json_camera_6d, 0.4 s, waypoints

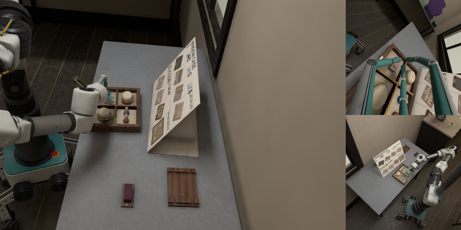R -275 -105 1241, -1 -20 98, 96 -28 -5, 16, tips 0 -15 199, 13 7 199, -13 7 199. Base. Camera 1707, 12 -72 -68
{"arm": {"position": [-0.275, -0.105, 1.241], "rotation": [-0.289, -0.937, -0.196, 0.957, -0.285, -0.052], "gripper": 0.016, "thumb": [0.000, -0.015, 0.199], "index": [0.013, 0.007, 0.199], "middle": [-0.013, 0.007, 0.199]}, "base": [0.000, 0.000, 0.000]}

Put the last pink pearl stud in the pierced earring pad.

{"arm": {"position": [-0.275, -0.106, 1.231], "rotation": [-0.288, -0.937, -0.199, 0.957, -0.284, -0.051], "gripper": 0.017, "thumb": [0.000, -0.014, 0.199], "index": [0.013, 0.007, 0.199], "middle": [-0.013, 0.007, 0.199]}, "base": [0.000, 0.000, 0.000]}
